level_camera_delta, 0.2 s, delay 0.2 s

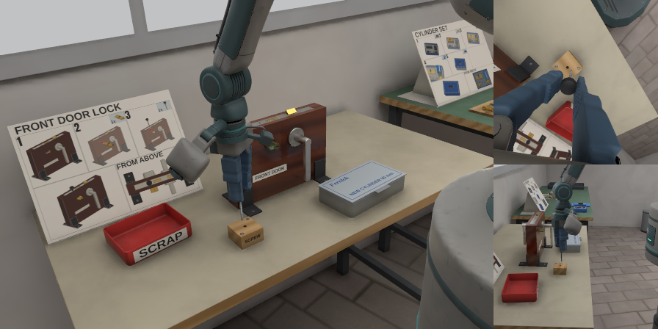R -54 466 806, 1 100 0, -41 0 -91, 23. Camera 1379, -3 44 90, 100 7 0

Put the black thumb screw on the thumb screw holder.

R505522511499501501477
